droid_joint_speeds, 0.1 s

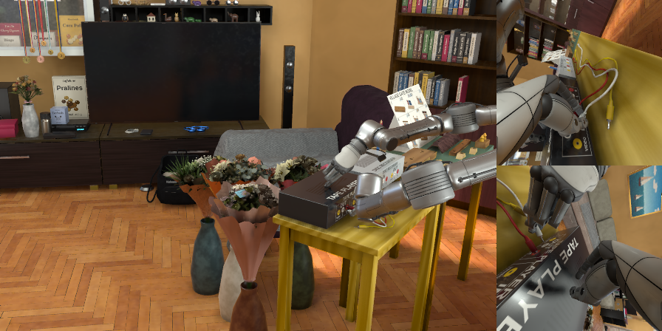R joints 72 18 -72 68 66 -34 -38, 795 118 109, 57 3 -82, -6 100 0, 7, tips 16 34 134, 17 68 135, 7 47 81, -11 43 72. L joints 55 59 -85 89 -27 12 53, 674 158 47, 57 -16 -81, 5 99 -16, 0, tips 17 -40 134, 17 -62 135, 7 -49 68, -11 -47 60. Torso joints 713. Base. Camera 9 1738 795, 54 -77 -33, -82 -58 1

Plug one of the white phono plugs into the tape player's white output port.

[-0.05, -0.07, -0.02, -0.14, 0.03, 0.07, -0.10, 0.92, 0.000, 0.000, 0.000, 0.000, 0.000, 0.000, 0.000, 0.000, 0.000, 0.000, 0.000, 0.000, 0.03, -0.08, 0.00, -0.16, 0.07, 0.07, 0.01, 1.00, 0.000, 0.000, 0.000, 0.000, 0.000, 0.000, 0.000, 0.000, 0.000, 0.000, 0.000, 0.000, 0.000, 0.000, 0.000, 0.00]
